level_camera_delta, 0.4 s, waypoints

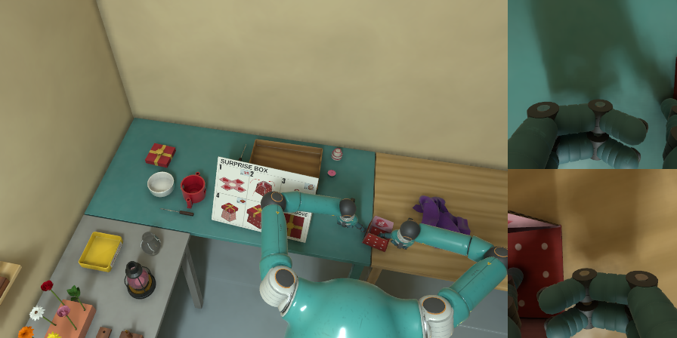R 579 1626 879, 9 95 29, 90 4 -43, 37, tips 0 -75 145, 12 -22 98, -12 -22 98. L 385 1634 975, 19 95 26, 89 -5 -46, 36, tips 0 75 146, 12 22 98, -12 22 98. Base. Camera 1647, -1 79 62, 100 1 0

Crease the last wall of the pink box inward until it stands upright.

R516474493500500500499t500500500i500500500m500500500 L500500500500500500501t500501500i500500500m500500500
